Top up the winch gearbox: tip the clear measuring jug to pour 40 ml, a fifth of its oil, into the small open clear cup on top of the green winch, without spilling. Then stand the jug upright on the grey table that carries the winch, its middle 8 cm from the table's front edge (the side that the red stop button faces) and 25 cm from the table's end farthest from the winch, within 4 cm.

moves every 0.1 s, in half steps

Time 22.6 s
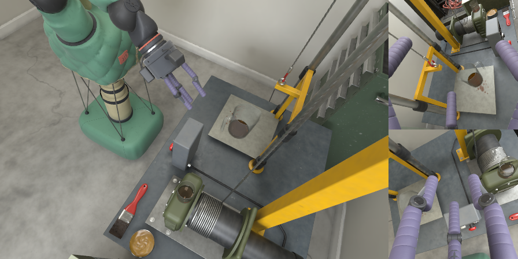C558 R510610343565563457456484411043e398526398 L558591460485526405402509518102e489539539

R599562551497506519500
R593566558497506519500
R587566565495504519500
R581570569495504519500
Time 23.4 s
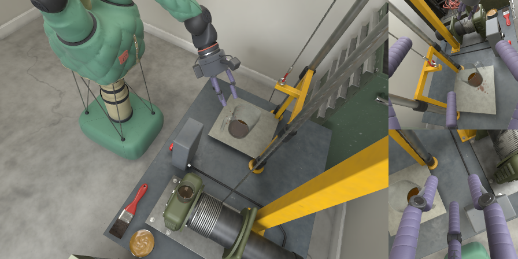C558 R539635367545573449458467416043e436540401 L558591461485526405402509518102e489538539

R550582584488502520500
R542586585488502520500
R535590583488502520500
R528594582488502520500
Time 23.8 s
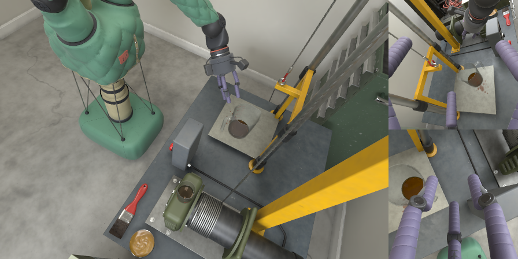C558 R547650381535574443461456419043e453551409 L558591461485526405402509518102e489538539

R522600577488502518500
R515604571488500518500
R508608565487500516500
R502608555486500514500
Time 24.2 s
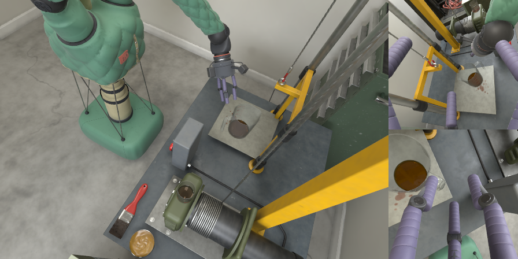C558 R550669394527573437466446423043e466565418 L558591461485526405402509518102e489538539

R497606546488500513500
R492596535491500510500
R491582525494498507500
R491562514495498504500
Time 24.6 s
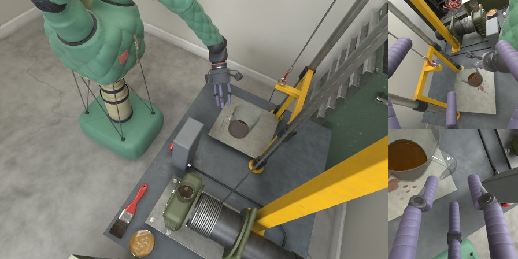C558 R549686400522571433470440426043e474580425 L558591461485526405402509518102e489538539

R492542507497500503500
R495524504
hold
hold
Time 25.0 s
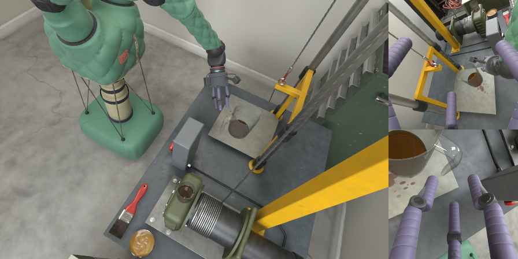C558 R548691401521571433470439427043e476585426 L558590461485526405402509518102e489538539

R497496499
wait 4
R495494498
hold
hold
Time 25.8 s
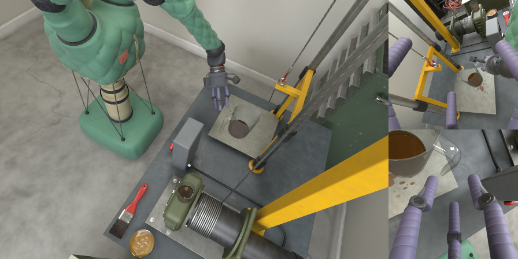C558 R548690400521571433470439427043e475584426 L558591461485526405402509518102e489538539

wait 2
R500504494
R501514487
R505530474
R509542462
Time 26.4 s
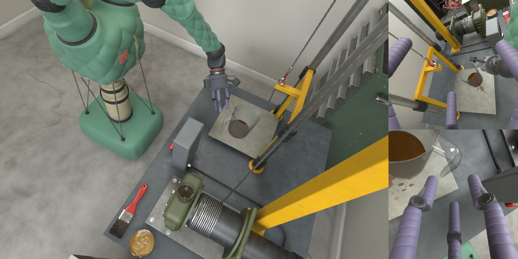C558 R549693399521571433470439427043e476587425 L558590461485526405402509518102e489538539

R510554453
R513560450
R512558453
R511552457500498500500
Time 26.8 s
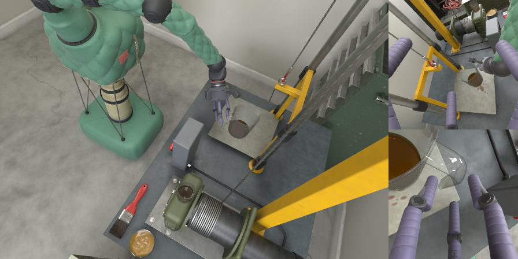C558 R551703390521571433470439427043e477598421 L558591461485526405402509518102e489538539

R508542465
R505534470
R503524480
R503514486
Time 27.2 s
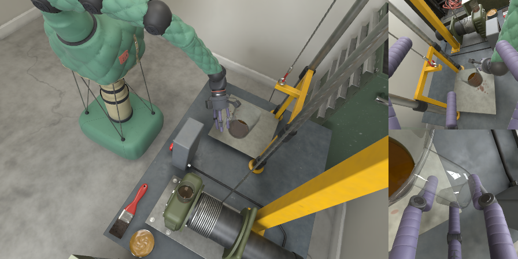C558 R553710385521571433471439426043e477605419 L558591461485526405402509518102e489538539

R501506491
hold
hold
hold
R498496501500500500460
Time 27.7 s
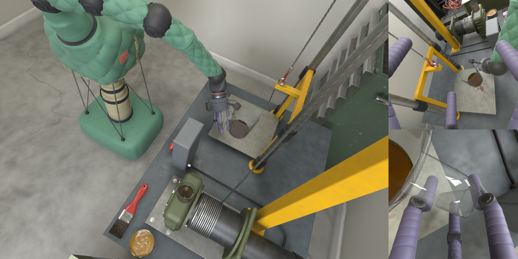C558 R553712384521571433471439426043e477607418 L558591461485526405402509518102e489538539

R498496501500500500460
R497496499500500500460
hold
R496496500500500500466
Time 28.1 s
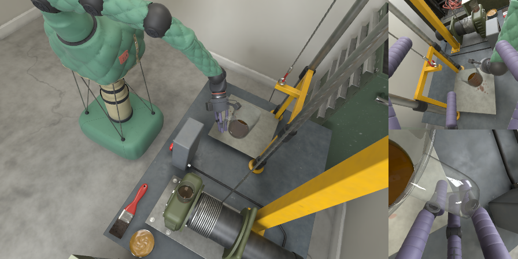C558 R553711384522571433471439426017e477607418 L558591461485526405402509518102e489538539

hold
hold
hold
R497498499
